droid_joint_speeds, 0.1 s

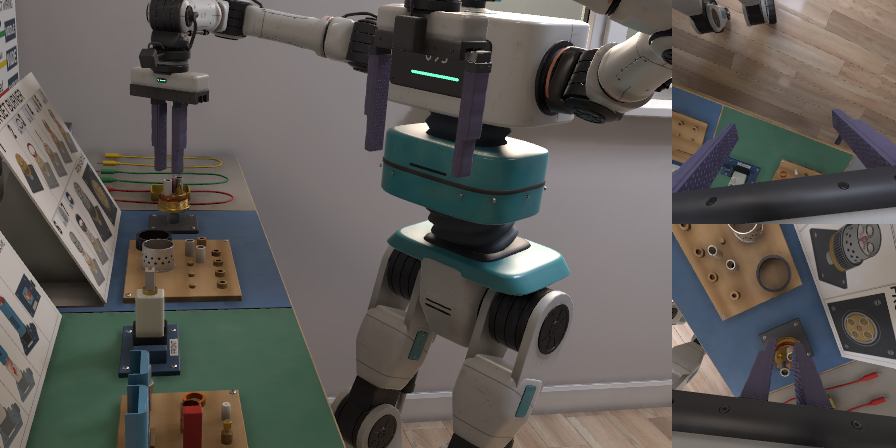R joints 103 66 -98 105 -84 92 12, 436 -342 977, 0 0 -100, 45 -89 0, 23. L joints 118 45 -92 97 112 -105 55, 439 220 1125, 0 0 -100, 0 100 0, 128. Torso joints 368. Base. Camera 1123 788 1323, -67 -68 -32, -73 68 8

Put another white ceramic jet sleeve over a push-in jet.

[-0.10, -0.51, 0.11, -0.12, 0.03, -0.04, -0.86, 0.82, 0.00, 0.00, 0.00, 0.00, 0.00, 0.00, 0.00, 0.00, 0.000, 0.000, 0.000, 0.00]
